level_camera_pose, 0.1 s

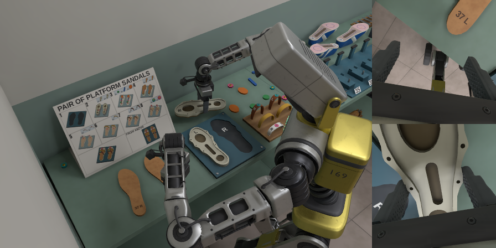R 50 999 1146, 0 100 1, -27 -1 96, 73. L -56 960 688, 0 100 0, 48 0 88, 90. Base. Camera 1060, -2 70 72, 100 3 0
R512750536500600501473499596073 L486740422500600500548500588090 B500500500

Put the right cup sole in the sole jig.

R517749525500600500501500600067
